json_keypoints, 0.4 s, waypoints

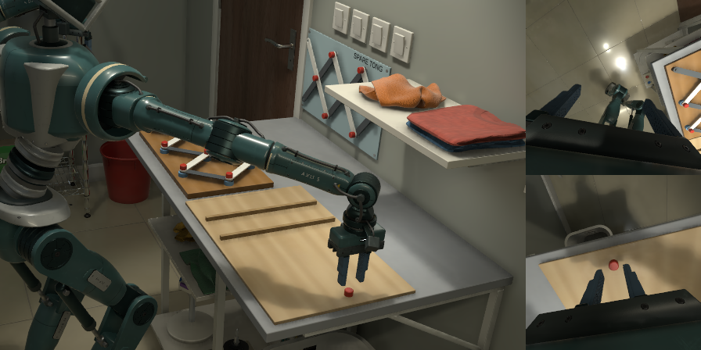R 200 -814 54, 0 0 -100, -91 42 0, 35. L 330 358 253, 0 0 -100, 42 -91 0, 110. Base. Camera -916 -1444 862, 71 57 -42, 65 -76 7
{"right": {"points": [199.7, -814.3, 173.9, 224.4, -826.0, 53.8, 174.6, -802.7, 53.9]}, "left": {"points": [330.2, 358.1, 373.3, 358.0, 299.3, 253.3, 302.9, 417.1, 253.3]}, "base": [0.0, 0.0, 0.000]}

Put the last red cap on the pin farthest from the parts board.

{"right": {"points": [199.6, -813.3, 143.6, 224.2, -825.3, 23.6, 174.4, -802.0, 23.7]}, "left": {"points": [330.4, 358.2, 373.0, 358.1, 299.4, 253.0, 303.1, 417.2, 253.0]}, "base": [-0.1, 0.0, 0.000]}
